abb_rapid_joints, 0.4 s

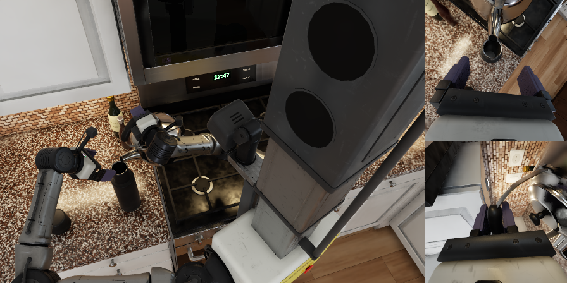R joints 71 -7 -56 100 -17 -103 -44, 565 88 433, 99 -8 -11, -12 -11 -99, 24. L joints 94 61 -75 101 120 -78 141, 515 264 351, 9 -61 -79, -99 -15 0, 94. Torso joints 417. Camera -154 360 1271, 47 -38 -80, -59 -80 4
T_ROB_R: MoveAbsJ [71.4,-7.0,-56.0,100.4,-16.9,-102.8,-44.0], vmax, fine, tool0;
T_ROB_R: g_MoveTo 23.9;
T_ROB_L: MoveAbsJ [94.4,61.2,-75.4,100.9,119.9,-78.1,140.9], vmax, fine, tool0;
T_ROB_L: g_MoveTo 94.0;
Set_torso [416.5];

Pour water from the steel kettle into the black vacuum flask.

T_ROB_R: MoveAbsJ [73.2,-7.7,-57.2,98.8,-17.1,-102.9,-46.2], vmax, fine, tool0;
T_ROB_R: g_MoveTo 0.0;
T_ROB_L: MoveAbsJ [94.4,61.1,-75.4,100.6,119.8,-78.2,140.8], vmax, fine, tool0;
